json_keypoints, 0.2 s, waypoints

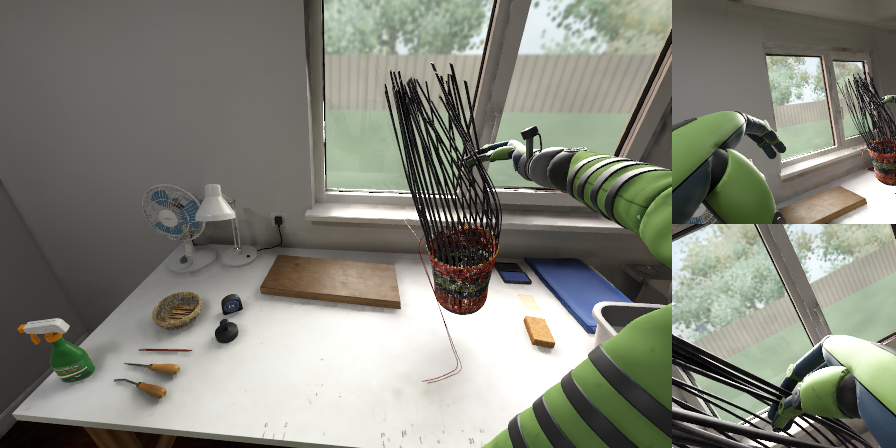R 390 -797 605, 90 8 -44, 21 -95 25, 0, tips 14 42 145, 22 47 144, 5 45 143. L 666 148 559, -15 -72 -68, -42 67 -61, 118, tips 15 27 141, 23 -110 144, 6 -110 144. Head -40 29. Camera 41 -60 840, 67 -56 -49, -64 -77 0
{"right": {"points": [282.6, -806.7, 657.7, 388.1, -787.9, 602.6, 392.2, -806.8, 607.7], "thumb": [13.5, 42.4, 145.1], "index": [22.4, 47.4, 143.5], "middle": [4.7, 44.8, 143.4]}, "left": {"points": [683.7, 234.3, 640.9, 636.9, 194.2, 516.9, 695.6, 102.1, 601.5], "thumb": [15.1, 27.5, 140.9], "index": [23.1, -110.2, 143.8], "middle": [6.1, -110.3, 143.7]}, "head": [-0.700, 0.506]}

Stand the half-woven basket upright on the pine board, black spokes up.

{"right": {"points": [314.0, -793.9, 657.3, 420.4, -782.9, 602.1, 423.3, -802.3, 607.4], "thumb": [14.8, 68.3, 139.1], "index": [19.3, 31.4, 135.5], "middle": [5.8, 36.4, 138.8]}, "left": {"points": [684.1, 234.5, 640.8, 637.2, 194.3, 516.8, 695.9, 102.3, 601.4]}}
